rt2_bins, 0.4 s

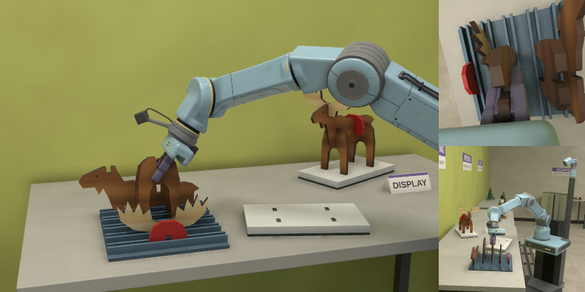R 814 56 129, 46 35 -82, 61 -80 0, 8. Base. Camera 254 1091 478, 36 -90 -24, -93 -37 0

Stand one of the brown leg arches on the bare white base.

0 111 118 191 129 131 158 254 128 128 128
